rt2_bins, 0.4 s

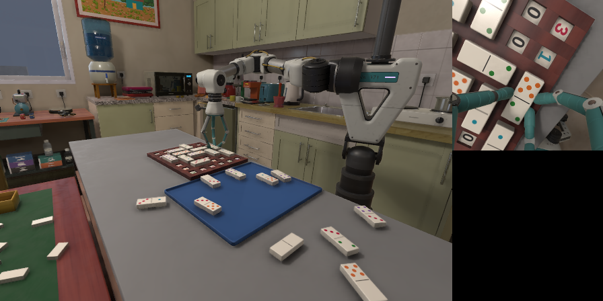R 217 -577 29, -1 0 -100, -97 25 0, 25, tips 0 -28 199, 11 9 197, -11 10 197. Base. Camera 1035 11 330, -80 -52 -30, -55 84 2

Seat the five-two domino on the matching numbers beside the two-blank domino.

0 128 128 128 128 128 128 240 128 122 129 130 132 129 126 133 130 128 128 128
